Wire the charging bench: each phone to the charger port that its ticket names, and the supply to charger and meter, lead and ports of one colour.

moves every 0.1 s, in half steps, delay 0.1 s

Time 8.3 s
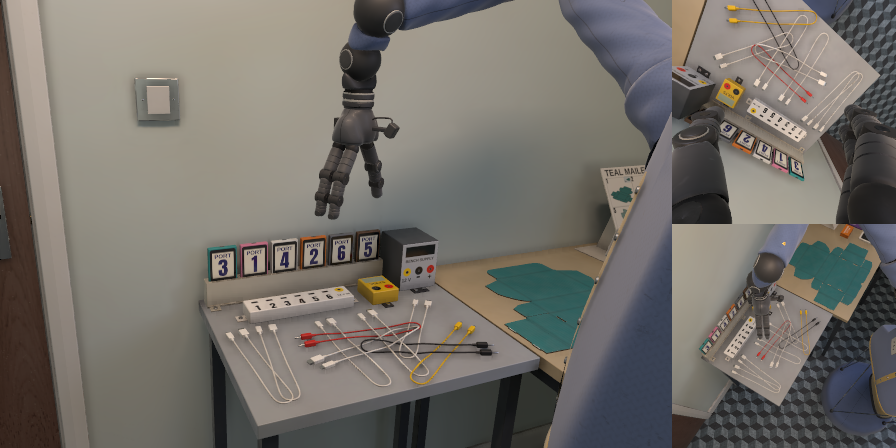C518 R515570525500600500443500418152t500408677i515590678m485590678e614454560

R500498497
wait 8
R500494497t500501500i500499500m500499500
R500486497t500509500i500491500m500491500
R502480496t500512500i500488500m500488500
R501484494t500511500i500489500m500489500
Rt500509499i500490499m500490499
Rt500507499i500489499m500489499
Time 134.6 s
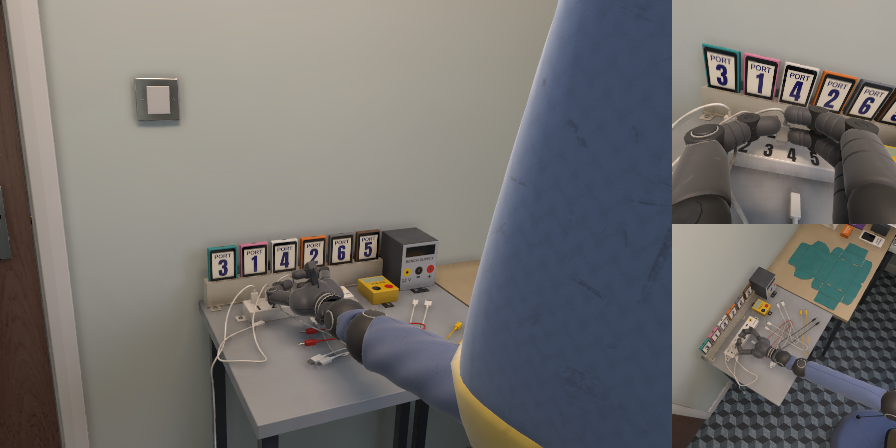C518 R485624545457512590589487544005t500485658i515509658m485516661e572591371

R494498499
R491498501502500499500
R491498504
R491498504
R489498505
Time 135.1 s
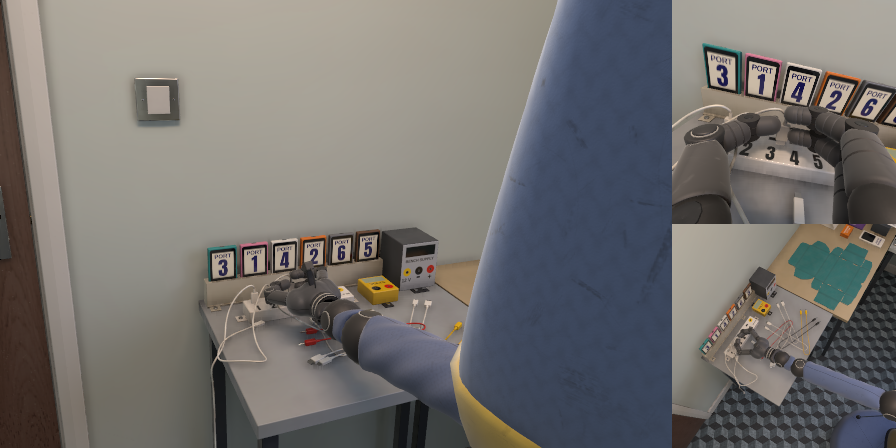C518 R483624546457512590589486544005t500485658i515509658m485516661e571591373

R491498504503500500500
R491496504
R490498503
R490498503
R490500503502500499500
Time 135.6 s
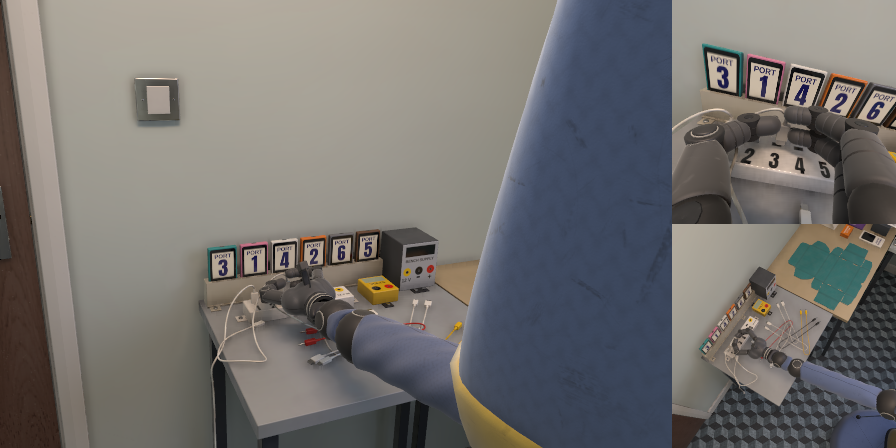C518 R481625548457510590589486544005t500485658i515509658m485516661e569590375

R491496504
R491498504
R494502502
R497508500
R500510497
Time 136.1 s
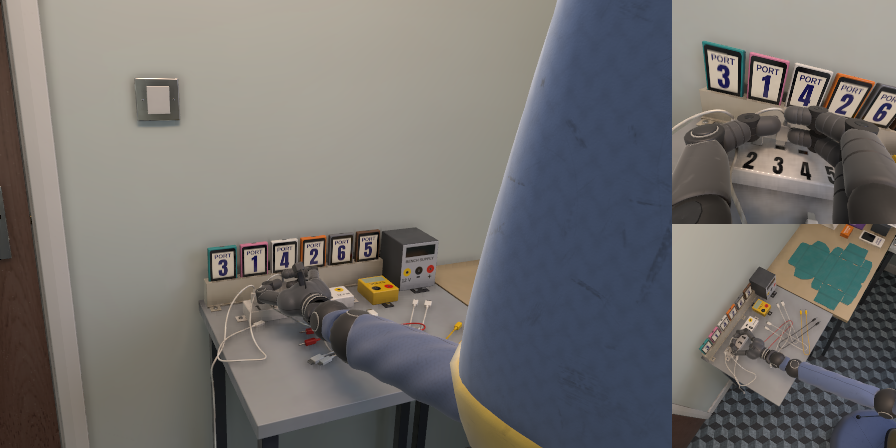C518 R479626549457510590589485544005t500485658i515509658m485516661e567589377

R500510497
R500506497
hold
hold
hold
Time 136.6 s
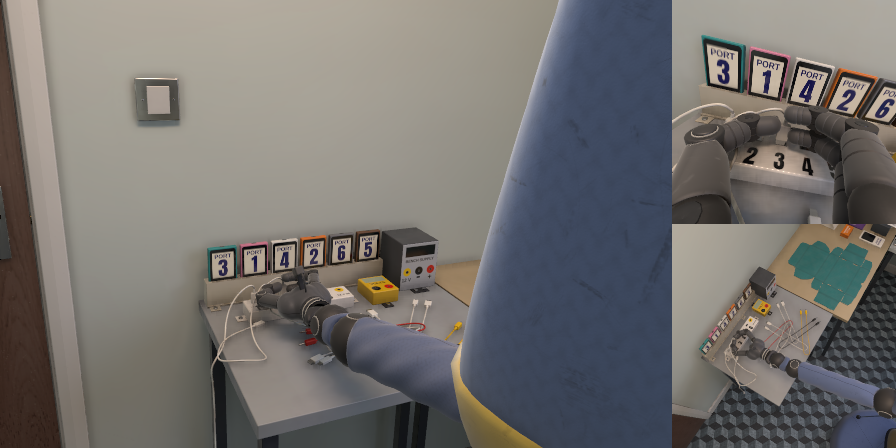C518 R479628549457510590589485544005t500485658i515509658m485516661e567589378

R500502497t500513492i500493496m500486493
R500506497t500519487i500488493m500481489
R500512497t500520487i500487493m500480489
R500518497
R500520497t500520487
R500522497i500487492m500481490
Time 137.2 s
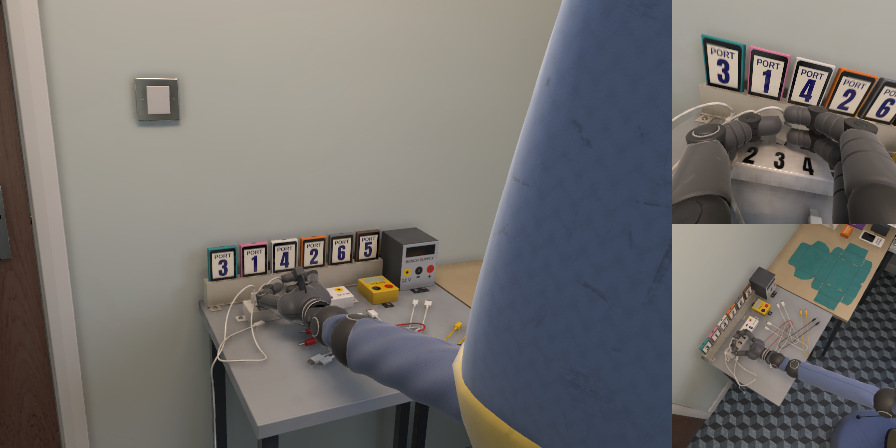C518 R479628549457509590589485544003t500486659i515509658m485514660e567589379

R500524497t500520486
hold
R500526497
hold
hold
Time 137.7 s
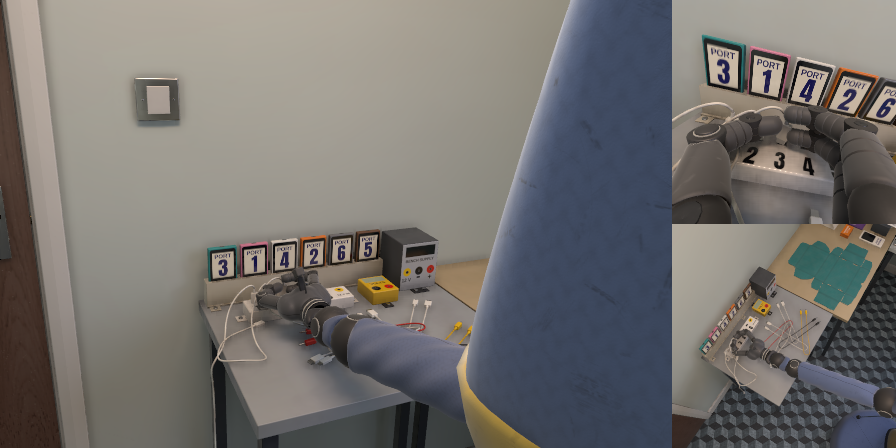C518 R479628549457509590589485544002t500487659i515509659m485514660e567589379

R500518497t500518487i500487493m500481491
R500510497t500516489i500489494m500483492
R499496496t500514491i500491495m500485494
R499484496t500513491i500491495m500486494
R499482496t500513492i500492496
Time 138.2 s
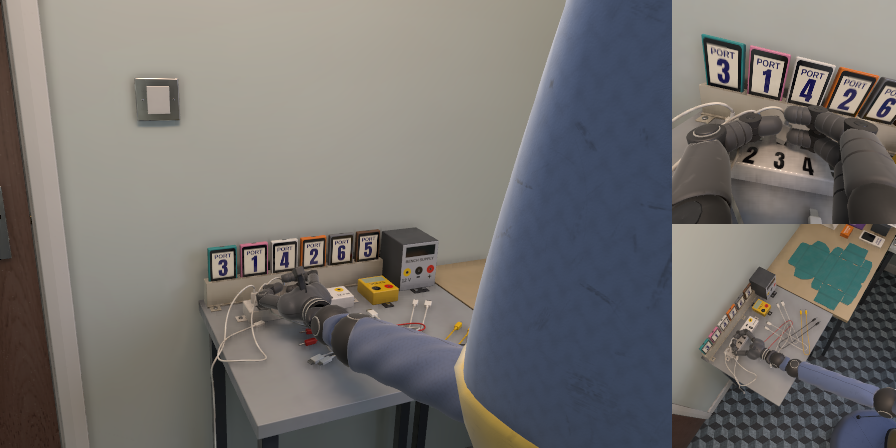C518 R479627549457511590589485544003t500486660i515509659m485513660e567589378

Rm500488495
Rt500513491
R500492497t500513492i500494497
hold
Rm500489496
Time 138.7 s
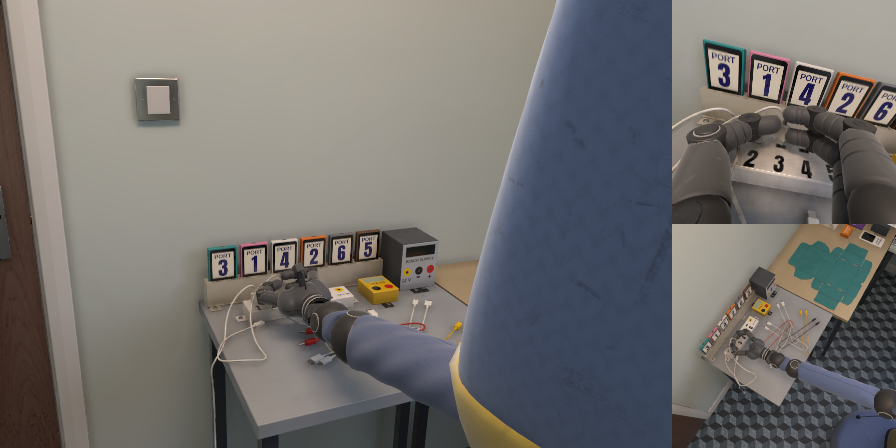C518 R479626549457510590589485544002t500485661i515508659m485512660e567589377

hold
hold
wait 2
R505496497501488502500
R512496496501474502500
R521494495500464500500
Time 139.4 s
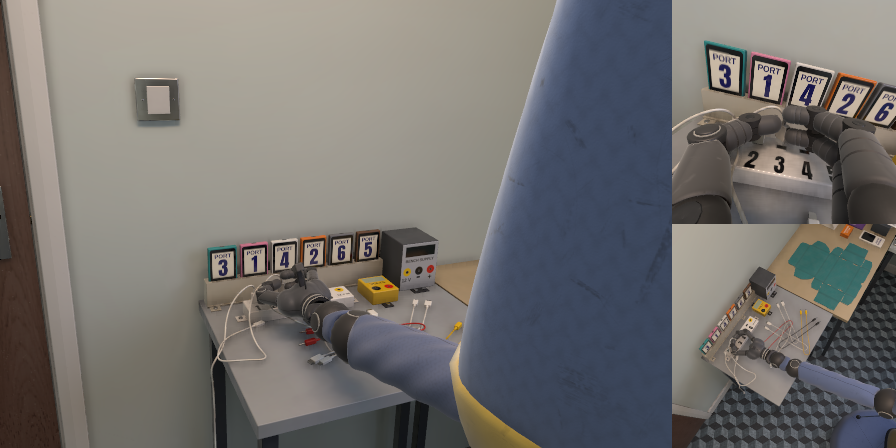C518 R479626549453510588586485548002t500485661i515507659m485512660e573590379

R521492492500456500500
R522494489498452501500
R521494492500452503500
R517494493501456502500
R514496492500464500500
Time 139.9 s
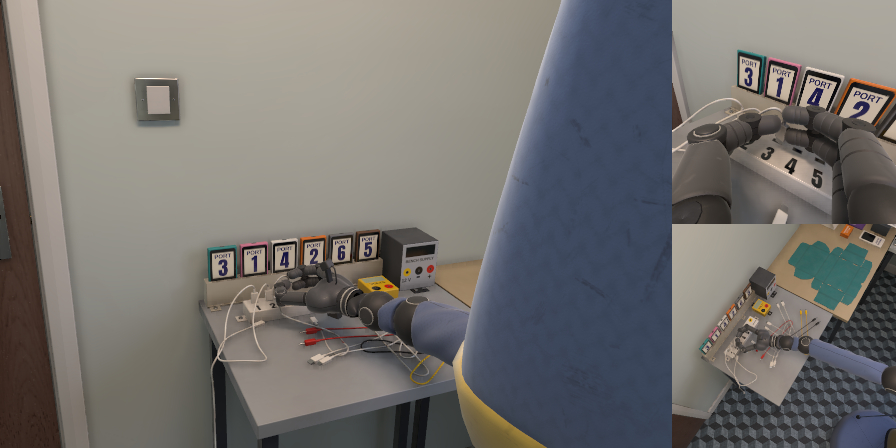C518 R483625546424509564563486576002t500485661i515507659m485512660e597590396

R508496494500478500500
R505496497498490501500
hold
R499494498500498500500
hold
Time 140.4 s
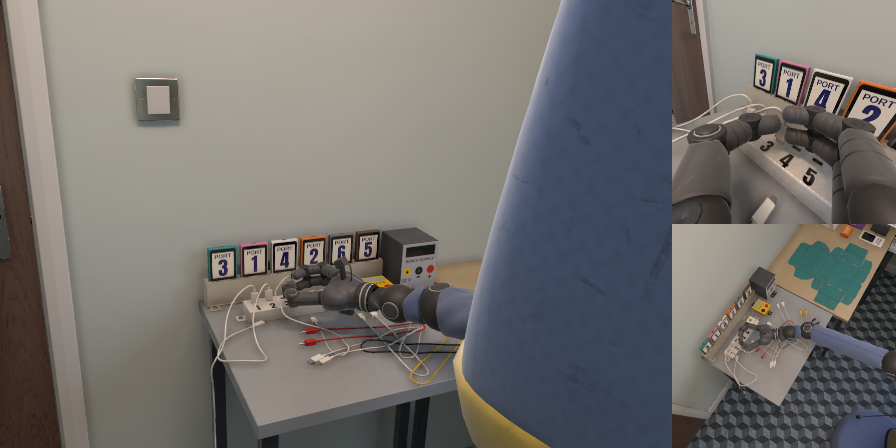C518 R485625546416509554553487584002t500485661i515507659m485512660e602588402

hold
R500498497
hold
hold
R496496501499498498500
R492496503
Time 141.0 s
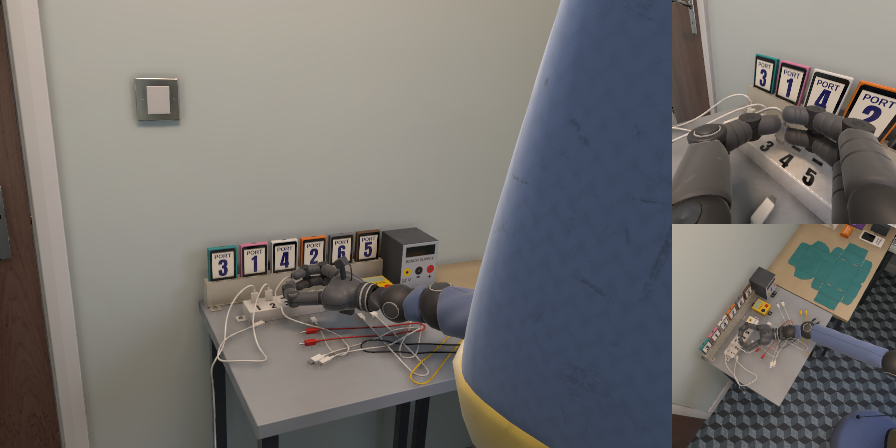C518 R485625546416510553552487584002t500485661i515507659m485512660e602588403

R490496507496498498500
R489500505494498499500
R489498505496496498500
R488498504496496498500
R489496505496498498500
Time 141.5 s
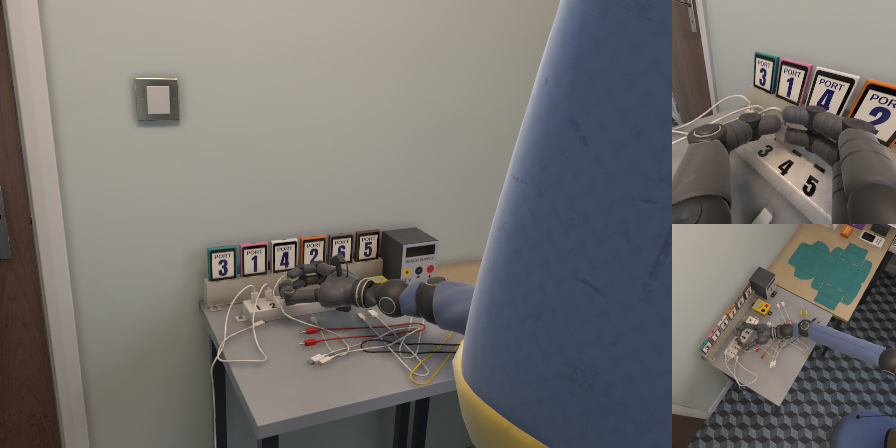C518 R482625548415513551550489586002t500485661i515507659m485512660e601586407

R491498504496498498500
R494502502
R497504500
R500506497
R500506497
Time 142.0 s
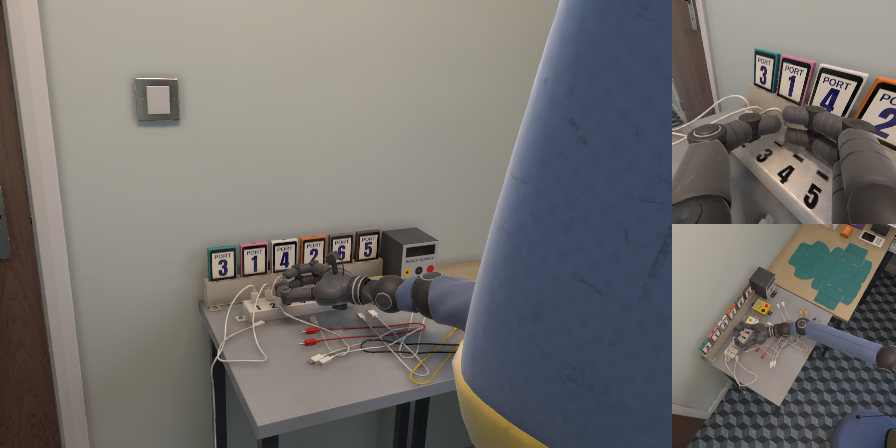C518 R480626549414515550549490587002t500485661i515507659m485512660e600585409

R500504497
hold
hold
R500504497500494500500
R502510499500484500500
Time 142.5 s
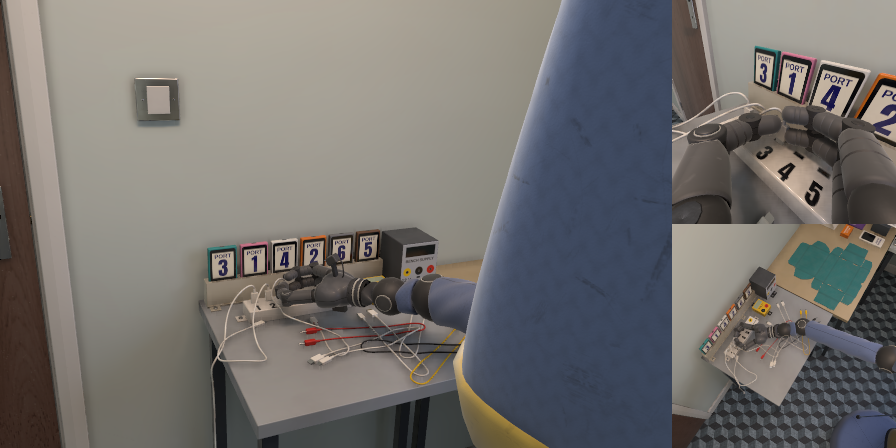C518 R480627549414515549548490587001t500485661i515507658m485512660e600585411

R502514499
R500518497498504501500
R500520493499518498500
R500520490499524498500
R500514490500518500500
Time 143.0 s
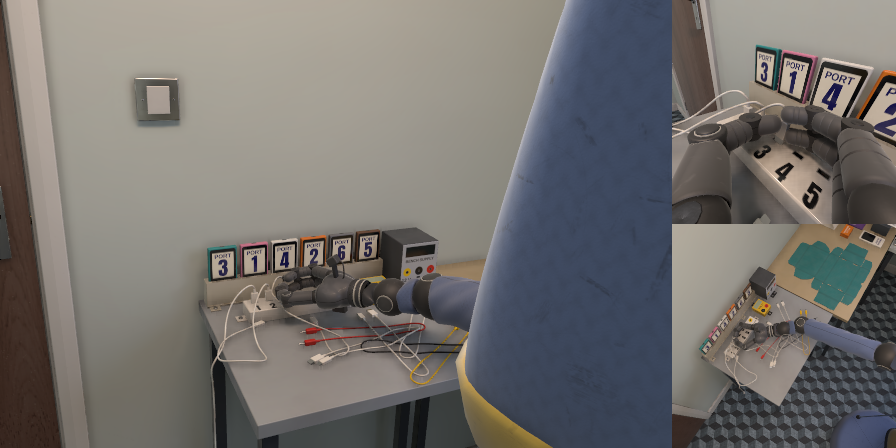C518 R480629550415515551550490586000t500486662i515503656m485513660e598585408

R500512493500502500500
R502510496500494500500
hold
hold
hold
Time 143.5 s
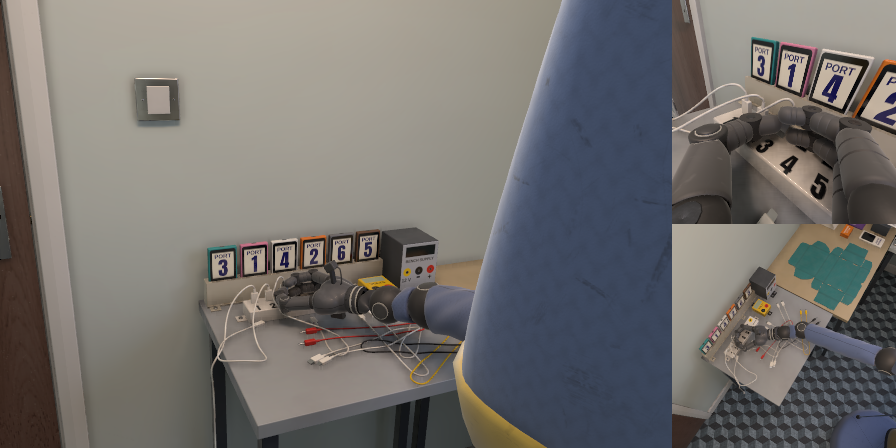C518 R480631549416514552551490585000t500486661i515502656m485513661e597585409

hold
hold
hold
hold
hold
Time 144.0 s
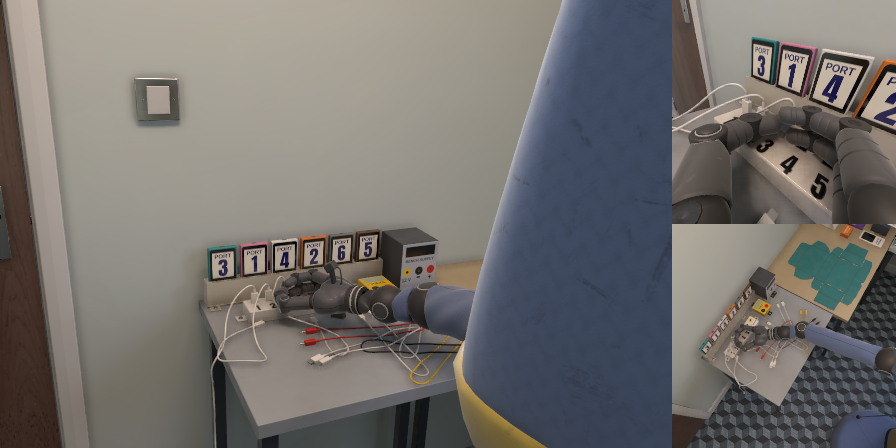C518 R480631549416514552551490585000t500486661i515502656m485513661e597585409

hold
hold
hold
hold
hold
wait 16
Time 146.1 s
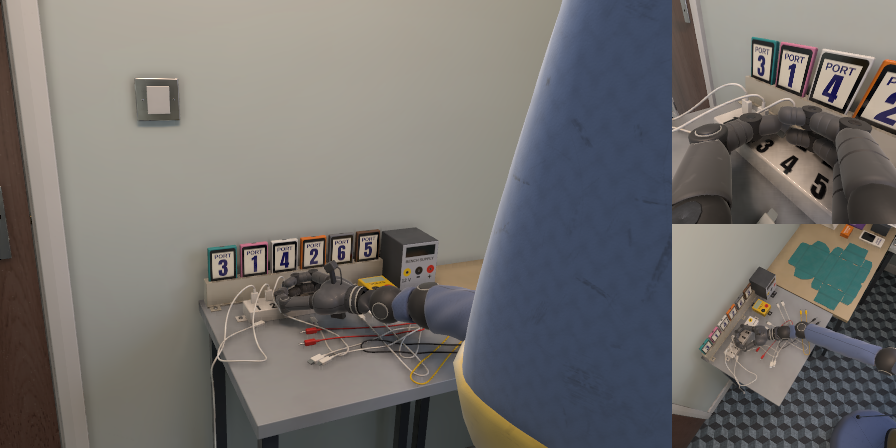C518 R480631549416514552551490585000t500486661i515502656m485513661e597585409

hold
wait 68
R501502494
R503496493
R504490492497496495500
R506484491494496487500
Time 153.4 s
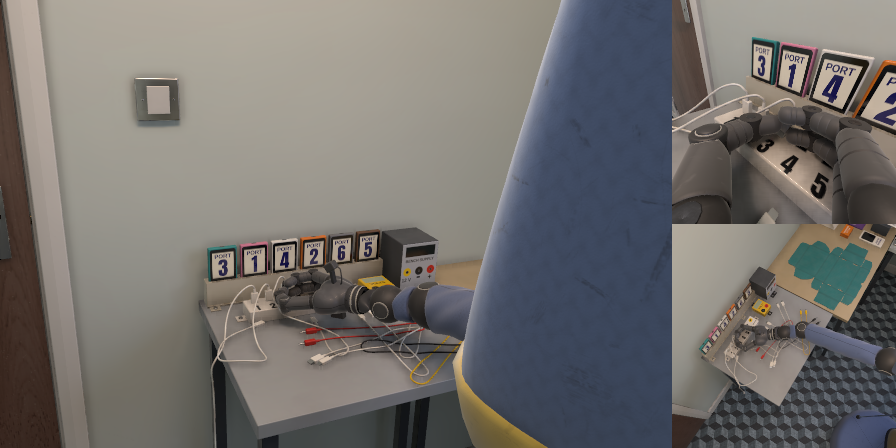C518 R480631549416516551551490586000t500486661i515502656m485513661e598586408

R510478486489508471500e530508484
R513476476486518456500e524514465
R514476471481522450500e509510471
R512482472478520449500
R511488475475516447500
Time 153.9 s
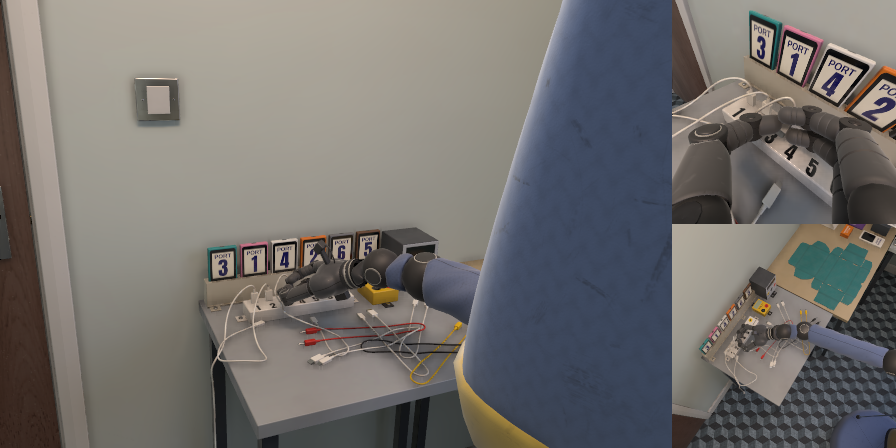C518 R484627543438555556556482581000t500486661i515502656m485513661e603588402

R513488476471508445500
R514486475464500442500
R513488474462486443500
R507490473462470446500
R501494470462458453500
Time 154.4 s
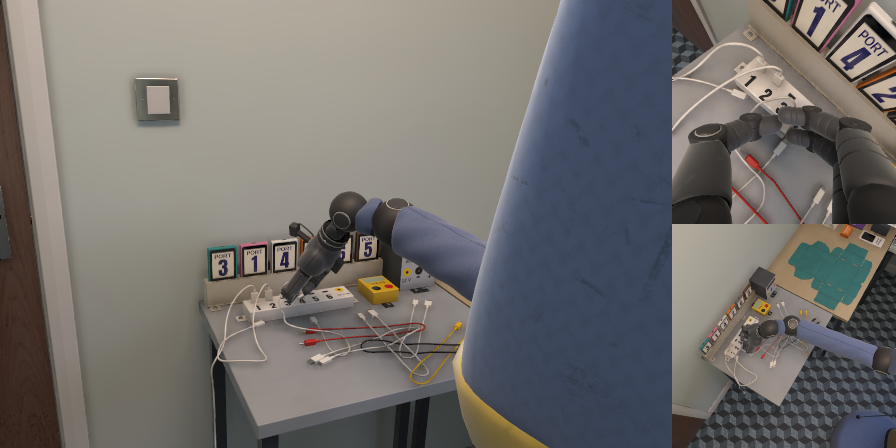C518 R489627537466588533542482589000t500486661i515502656m485513661e586582414

R491498467462448463500
R481504462461442473500
R473508458462438485500
R468510454464436494500
R466512453463434499500e408410568
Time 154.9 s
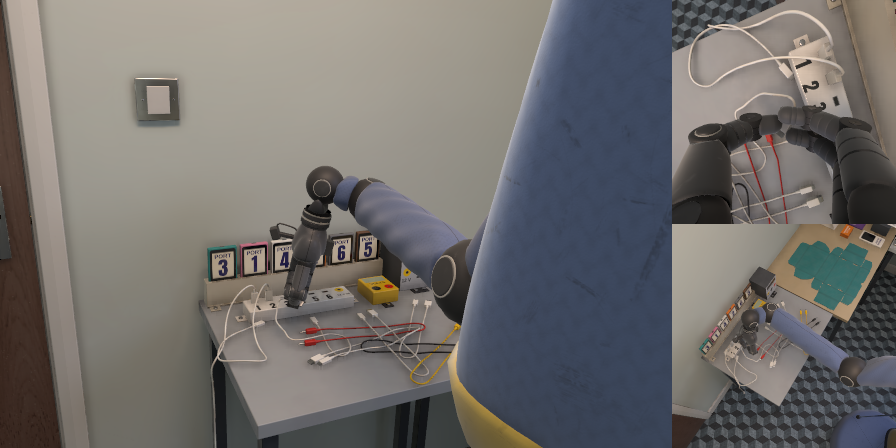C518 R486630527478597490491508599000t500486661i515502656m485513661e546564424

R466512453466432500500e446416575
R469512456470428499500e483422590
R474514464477426495500e509426599
R480518472484430492500e520420604
R487524478492436489500e515414597
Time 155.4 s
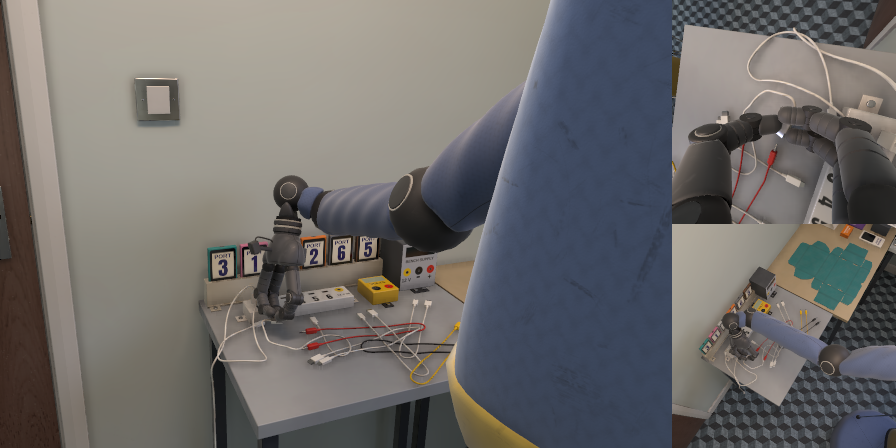C518 R478636517503591458433533566000t500486661i515502656m485513661e540545444

R495526486497454492500
R501524492499474496500
R504526492499490498500t500515489i500499500m500489495
R502528489
R502526489
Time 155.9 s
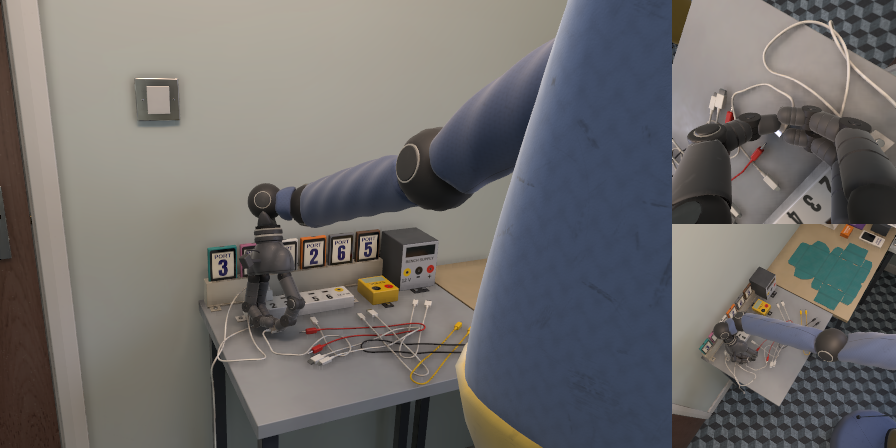C518 R478639517511593464422530555000t500484663i515501656m485510660e541539451

hold
hold
hold
hold
R492490516500498500500
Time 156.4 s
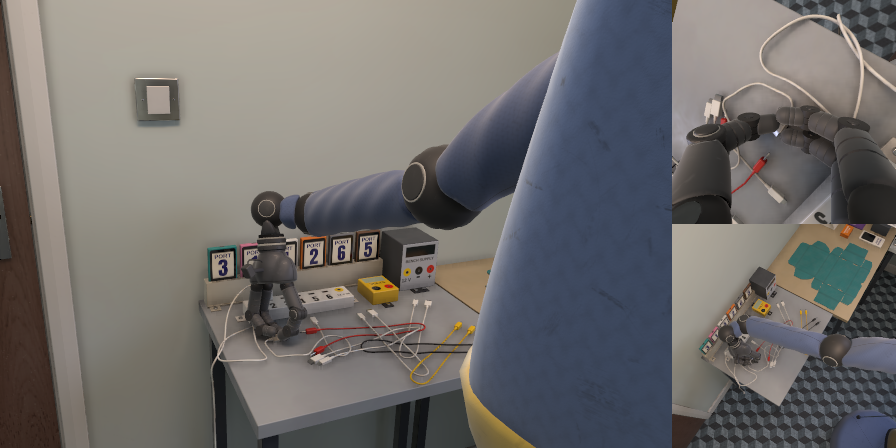C518 R479642515510593466423529557000t500482663i515499654m485504658e543544447

R500504497499502498500
hold
R497504490487506495500t500517490i500503504m500496498
Rt500514492i500504505m500497500
R497504492t500511493i500506505m500498500
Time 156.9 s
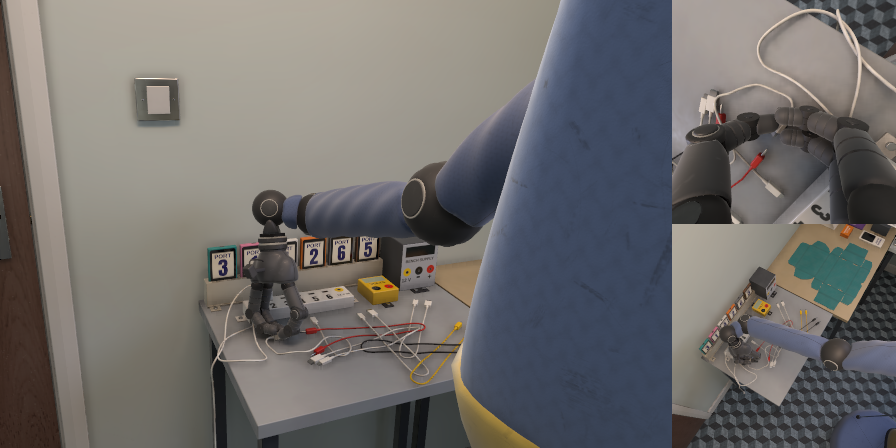C518 R480642516509595469422526558000t500483664i515499654m485506659e543548443

R499502491
R499502491
R499500491t500512492i500504503
R499498491
R497496490t500513492i500501502m500495499
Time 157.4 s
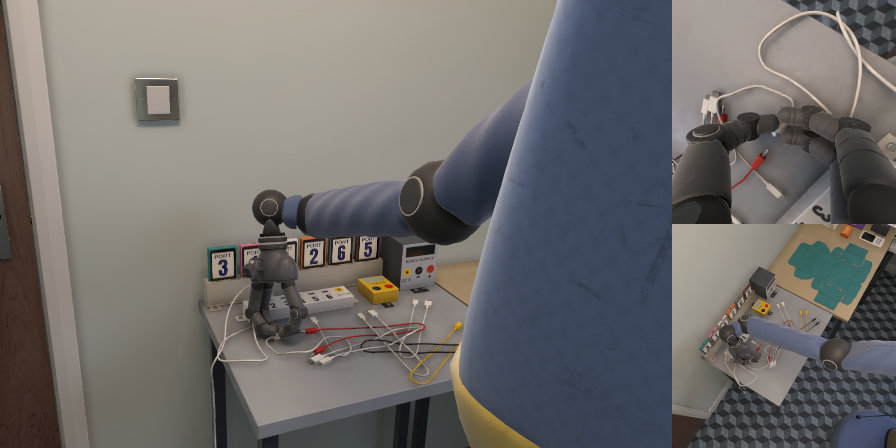C518 R480642515509594468423527558000t500483664i515503657m485508660e542548443

hold
R499496491t500514491m500494498
R501496487
R502496482t500515490i500499500m500493497
R504496478
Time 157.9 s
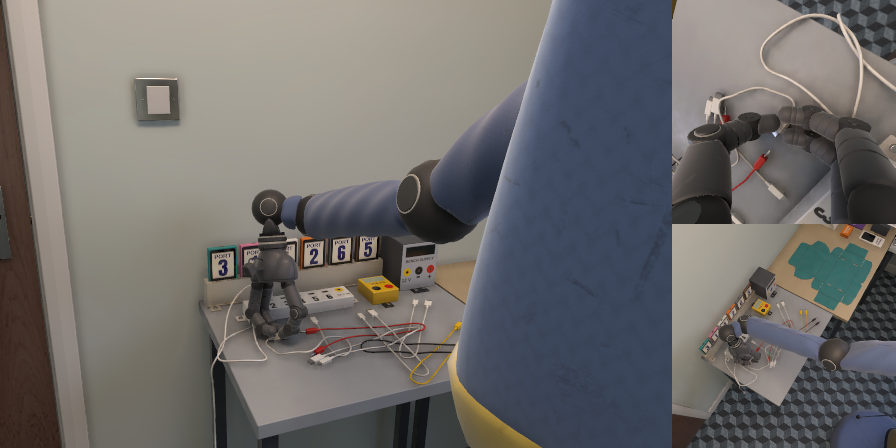C518 R480641514510594466423529557000t500484664i515502657m485509660e541548443

R504498478
R503498483t500510491i500503501m500495498
Rt500501494i500512502m500504500
Rt500494497i500516503m500510501
Rt500492498i500518503m500511501
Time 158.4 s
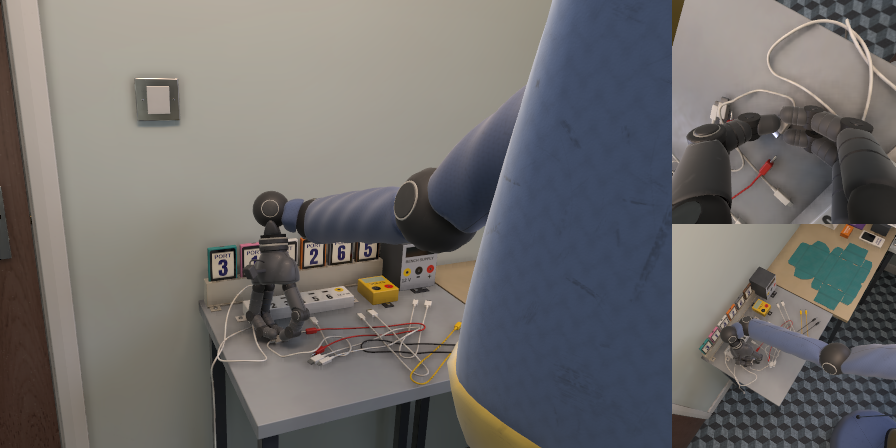C518 R481642512510593466424529557009t500482660i515513659m485512658e541550440

Rt500493499i500514502m500512502
Rt500497498i500507500m500512502
Ri500502500m500511503
Rt500501499i500499500m500510503
Rm500510503
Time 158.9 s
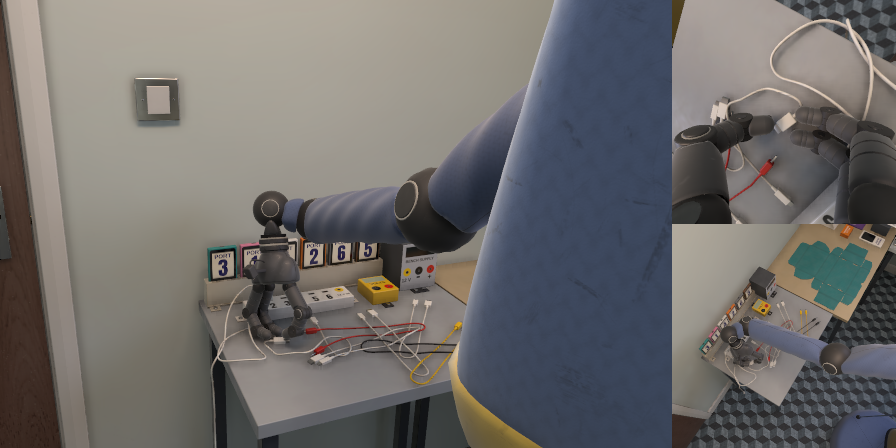C518 R481641512510593466424529558021t500477658i515522660m485520658e541550440

Rm500509503
R498496494m500508504
R497494492
R497484492507508500500
R498474494518516502500
R503464498530524504500m500499500
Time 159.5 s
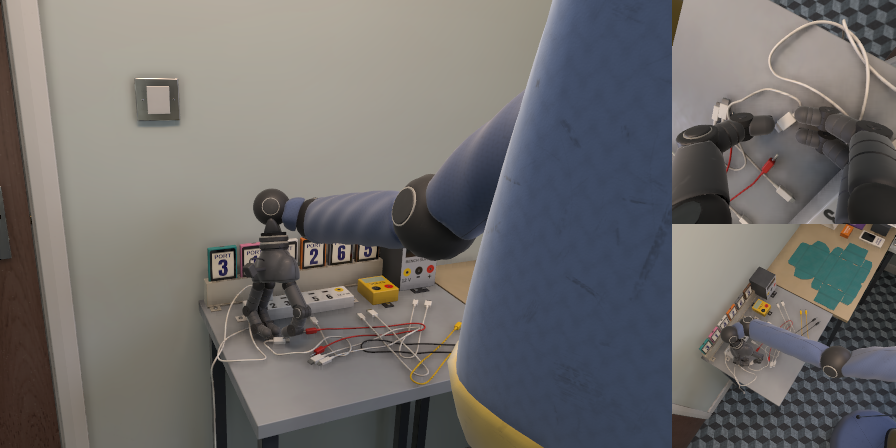C518 R481639512508595471427525563025t500477658i515521660m485527662e539554433

R511454505537530503500m500495498e525570418
R512460504537530503500m500494498e547566435
R508474501530526504500e558552464
R504488502520516503500e545526490
Re522508504
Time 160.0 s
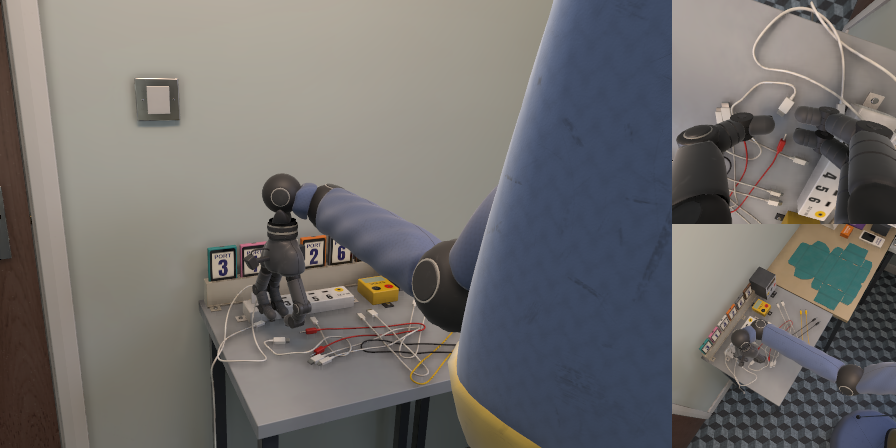C518 R483632514502600497442504581022t500477658i515521660m485522660e547569417

R499496498501502502500
hold
hold
R502494496
hold
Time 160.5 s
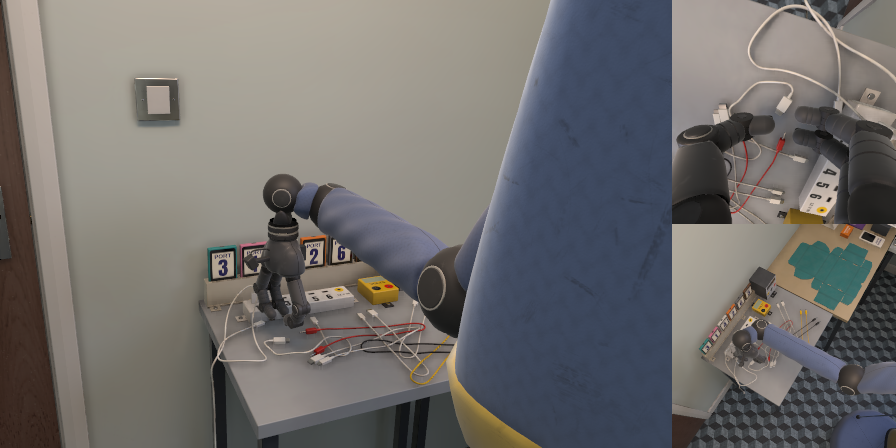C518 R483632514501600497443503582022t500477658i515521660m485522660e547569416

hold
R498496497500510500500
R495498496502520499500
R493500493504534499500
R490502493506546501500
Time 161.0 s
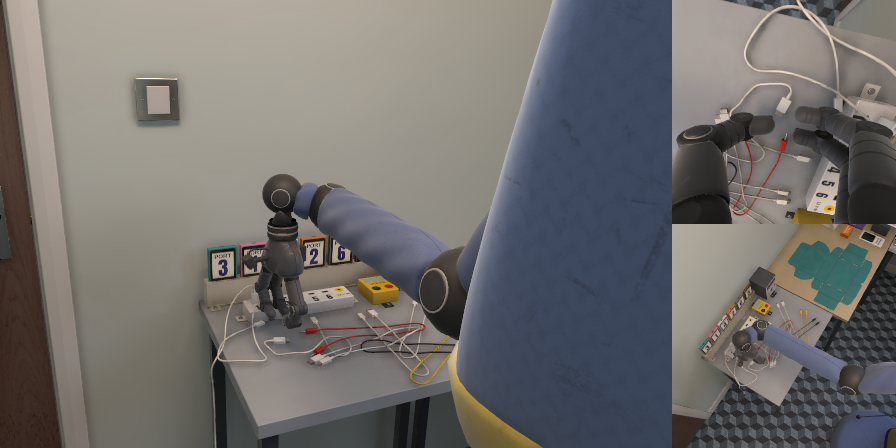C518 R482632514501600498454503589022t500477658i515521660m485522660e549570416

R489506491504550502500
R487510492503548500500
R487510492503534500500
R493512493503520500500
R498520494501508502500
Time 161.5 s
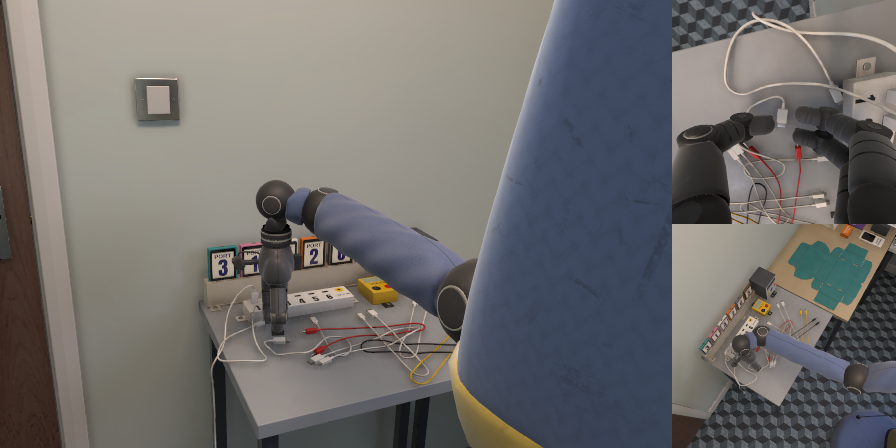C518 R479635513501600500488500599022t500477658i515521660m485522660e554573414

R500528497
R500530497
R500526497
R498516497
R496506498
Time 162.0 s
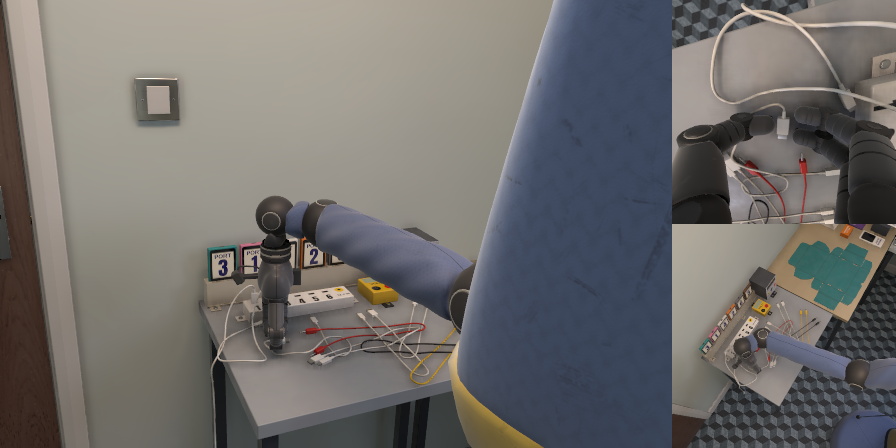C518 R479643512500600500489500599022t500477658i515521660m485522660e558574417

R492500496
R490498497
R493496497
hold
hold
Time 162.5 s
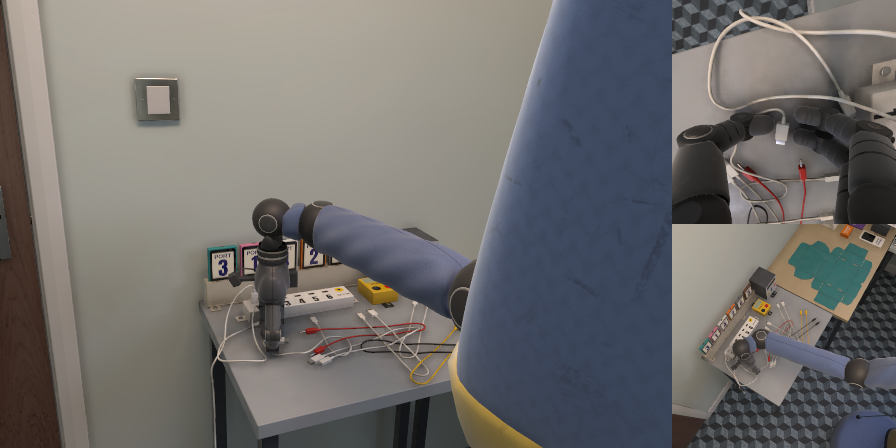C518 R477643512500600500489500599022t500477658i515521660m485522660e558573417

hold
hold
R498500497500506500500
R494504499500516500500
R494508499500518500500
R496510498
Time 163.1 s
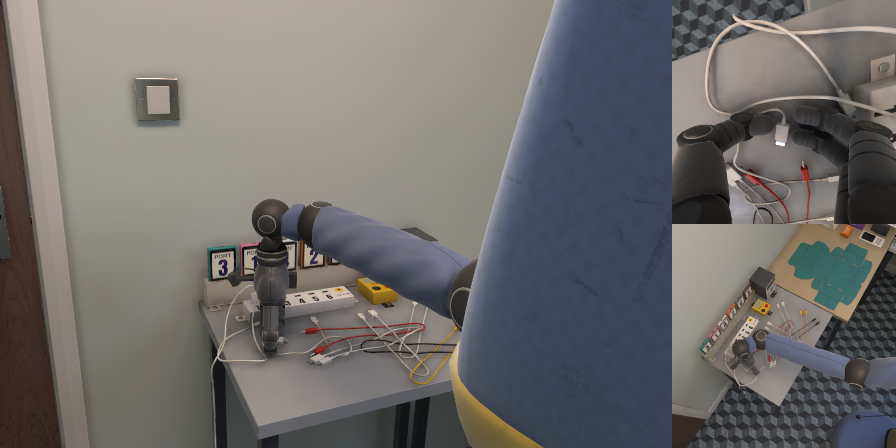C518 R477644513500600500497500600020t500478658i515520659m485521659e558573418

Rt500503501i500496501m500496501
Rt500503501
Ri500496501
Rt500503501i500497501m500496501
Rt500503501
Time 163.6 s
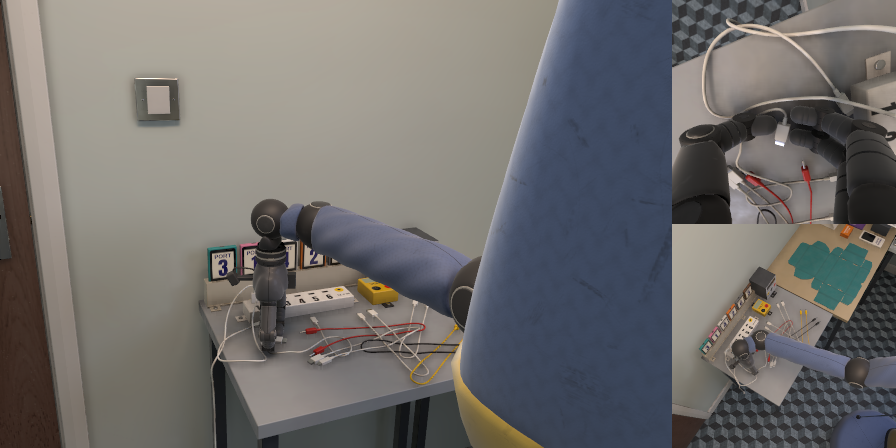C518 R476644513500600500498500600013t500480658i515516659m485517659e558573418

Rt500499501i500500501m500501501
Rt500502498i500497499m500498499
Rt500506497i500494498m500495498
Rt500509496i500492497m500493497
Ri500494498
